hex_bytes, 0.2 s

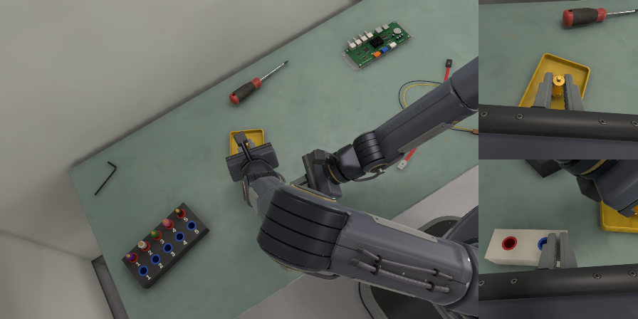R -21 916 302, -80 57 -17, -20 0 98, 5. L -121 914 430, -23 63 74, 95 0 30, 15. Camera 966, -14 91 39, 99 15 0

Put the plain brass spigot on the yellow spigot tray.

800800800800800800EEE7EE80980580781380CB0E
